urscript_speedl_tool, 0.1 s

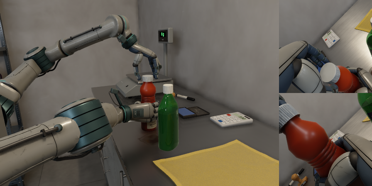R 38 274 841, 35 11 93, 94 0 -35, 34, tips 16 21 120, 21 73 122, 4 65 121, -13 70 119, -28 90 104. L 25 152 816, 0 100 0, -99 0 -16, 52, tips 15 -14 122, 21 -81 123, 4 -81 123, -13 -81 119, -28 -83 106. Camera 374, -1 26 97, 100 5 0

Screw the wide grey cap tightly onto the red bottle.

speedl(in_tool([0.000, 0.000, 0.000, 0.00, 0.00, 0.00]), a=5) # right
rq_move(204) # right
set_thumb([0.000, 0.000, 0.000]) # right
set_index([0.000, 0.000, 0.000]) # right
set_middle([0.000, 0.000, 0.000]) # right
set_ring([0.000, 0.000, 0.000]) # right
set_little([0.000, 0.000, 0.000]) # right
speedl(in_tool([0.003, 0.001, 0.001, -0.02, 0.04, -1.93]), a=5) # left
rq_move(112) # left
set_thumb([0.000, 0.000, 0.000]) # left
set_index([0.000, 0.000, 0.000]) # left
set_middle([0.000, 0.000, 0.000]) # left
set_ring([0.000, 0.000, 0.000]) # left
set_little([0.000, 0.000, 0.000]) # left
